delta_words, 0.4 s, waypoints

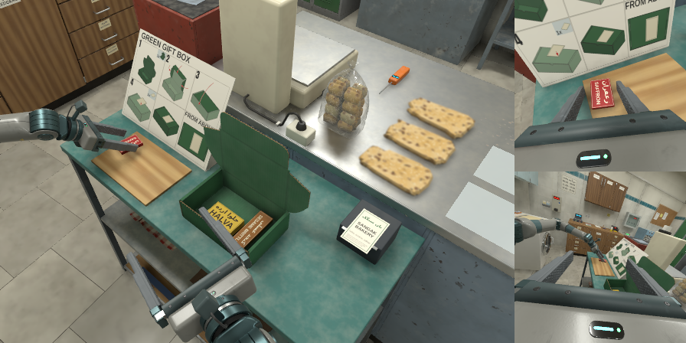R -144 588 382, -55 13 82, 81 -14 57, 128. L -412 898 952, 62 65 45, 59 0 -80, 77. Base. Camera 933, 0 74 67, 100 0 0

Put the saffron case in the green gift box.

R right 0 tipaway 0 L down 5 tipaway 0 close 11 B500500500
